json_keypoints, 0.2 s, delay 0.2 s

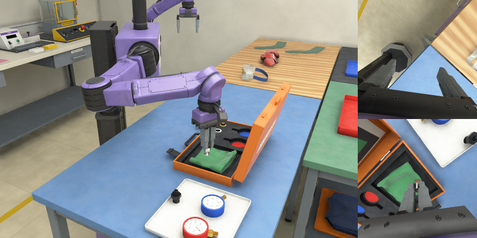R 292 -530 114, 0 -1 -100, -87 -50 0, 11. L 279 420 291, 0 0 -100, 100 0 0, 94. Base. Camera 175 -1412 643, 3 89 -45, 100 -3 0
{"right": {"points": [292.1, -529.3, 234.3, 305.7, -522.5, 114.2, 278.5, -538.1, 114.3]}, "left": {"points": [279.1, 420.2, 411.5, 336.1, 420.0, 291.5, 222.1, 419.8, 291.5]}, "base": [0.0, 0.0, 0.000]}

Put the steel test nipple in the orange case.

{"right": {"points": [327.4, -409.7, 233.4, 336.3, -404.8, 113.4, 318.7, -414.9, 113.4]}, "left": {"points": [279.0, 420.4, 411.5, 336.0, 420.1, 291.5, 222.0, 419.9, 291.5]}}
